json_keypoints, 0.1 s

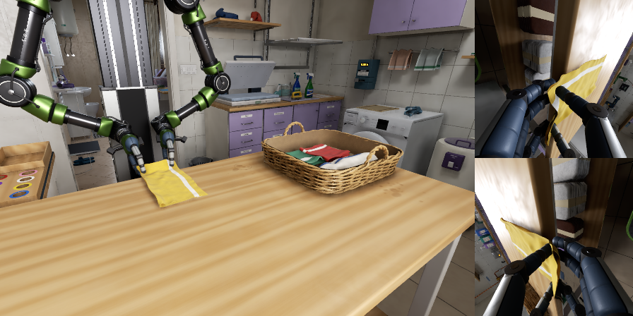R 293 -57 890, 70 14 -70, -71 0 -71, 0, tips 0 -8 147, 12 7 148, -12 7 148. L 293 51 891, 70 -14 -70, 70 0 71, 0, tips 0 11 146, 12 -5 147, -12 -3 147. Base. Camera 1187 -195 1263, -79 49 -36, 53 85 0
{"right": {"points": [208.9, -73.9, 974.3, 300.1, -56.8, 897.5, 285.9, -56.8, 883.4], "thumb": [0.0, -7.7, 147.0], "index": [11.5, 6.6, 148.0], "middle": [-11.5, 6.6, 148.3]}, "left": {"points": [208.5, 68.2, 974.6, 300.0, 51.3, 898.2, 285.9, 51.4, 883.9], "thumb": [0.0, 11.0, 145.8], "index": [11.5, -5.5, 147.3], "middle": [-11.5, -2.9, 147.3]}, "base": [0.0, 0.0, 0.000]}

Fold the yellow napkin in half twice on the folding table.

{"right": {"points": [208.0, -74.0, 973.0, 299.2, -56.9, 896.2, 285.0, -56.9, 882.1], "thumb": [0.0, 1.3, 143.0], "index": [11.5, -0.4, 145.0], "middle": [-11.5, -1.4, 145.3]}, "left": {"points": [207.6, 68.1, 973.3, 299.1, 51.2, 896.9, 285.0, 51.2, 882.6], "thumb": [0.0, 5.0, 144.8], "index": [11.5, -0.1, 145.9], "middle": [-11.5, -0.3, 146.5]}, "base": [-0.2, 0.0, 0.000]}
